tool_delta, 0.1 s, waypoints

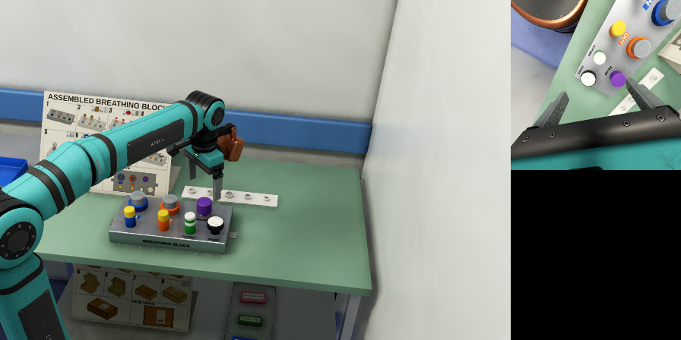R -90 844 1131, 0 100 0, -64 0 77, 103. Base. Camera 1845, 3 57 82, 100 -5 0

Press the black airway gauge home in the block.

R518526470500501501506 B500500500
